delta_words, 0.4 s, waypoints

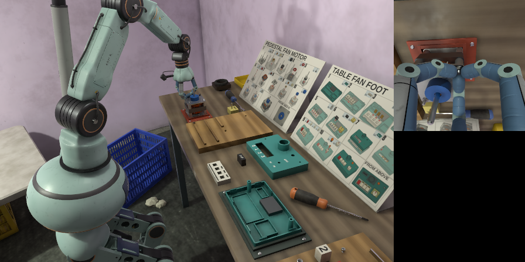R -102 552 1273, 0 100 0, 28 0 96, 5, tips 0 -13 133, 10 6 133, -7 3 133. Base. Camera 633, -5 50 87, 100 9 0

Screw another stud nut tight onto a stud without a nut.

R left 1 ccw 20 open 8t500498501i504503501m497503501 B500500500
